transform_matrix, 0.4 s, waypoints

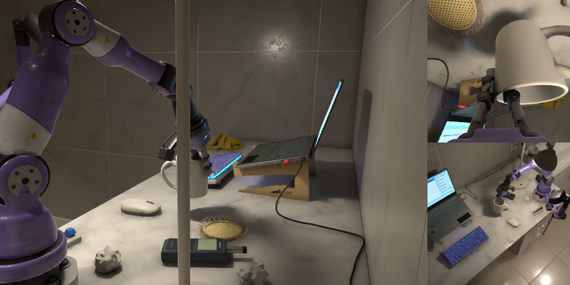R 369 178 126, 38 23 -90, -53 85 0, 7. Camera 63 -537 356, 41 89 -21, 91 -42 1
matrix: -0.763 -0.525 0.376 0.369 -0.472 0.851 0.232 0.178 -0.442 0.000 -0.897 0.126; gripper: 0.007

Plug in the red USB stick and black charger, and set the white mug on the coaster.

matrix: -0.814 -0.421 0.401 0.390 -0.377 0.907 0.187 0.082 -0.443 0.001 -0.897 0.122; gripper: 0.000
